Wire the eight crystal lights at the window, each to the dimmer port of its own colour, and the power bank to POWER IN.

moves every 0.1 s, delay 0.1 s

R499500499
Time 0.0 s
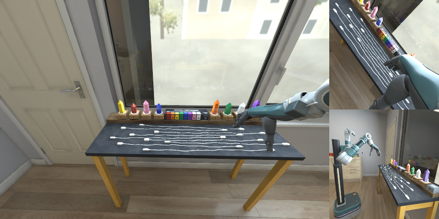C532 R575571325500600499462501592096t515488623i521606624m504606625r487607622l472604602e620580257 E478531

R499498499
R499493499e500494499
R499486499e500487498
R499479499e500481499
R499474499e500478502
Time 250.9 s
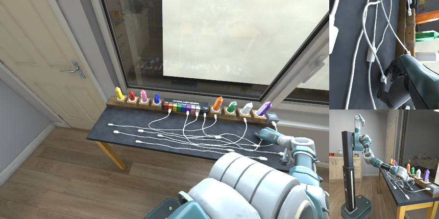C549 R655672345537581545424500565002t518533607i519557607m507544566r490542559l478540553e599609257 E465548

Rt502512494i502490495r500500501
Rt503520488i504483489
Rt503524484i505480484m500501498r500501498l500501499
Rm500500497l500501498
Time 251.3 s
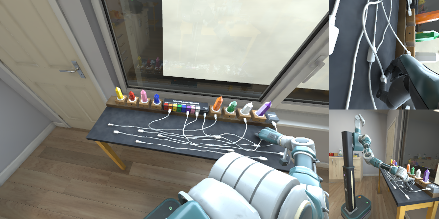C549 R655672345537581545424500565001t520534607i519557607m507544566r490542559l478541553e599609257 E465548

Rt502525484i505479485m500500497r500501497
Rm500501498l500500498
Ri505479484
hold
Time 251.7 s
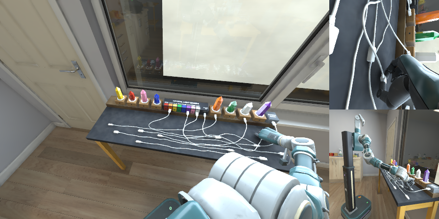C549 R655672345537581545424500565001t519534607i518557608m507545564r490543556l478541551e599609257 E465548

hold
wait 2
R499500501
hold
hold
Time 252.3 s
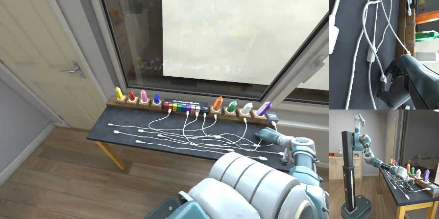C549 R655672345537581545424500565001t519535607i519557608m507545564r490543556l478541551e599609258 E465548

hold
Rt502515492i503487492
Rt500501499i500498499
Rt500499500i500501500
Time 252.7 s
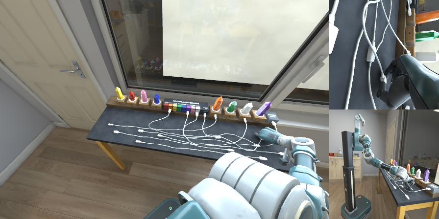C549 R655672345537581545424500565002t519534607i518557608m507545564r490543556l478541551e599609257 E465548

Rt500498500i500502500
Rt500498500i500502500
Rt500497500i500503500
Rt499496500i499505500m500499504r500498502l501499502
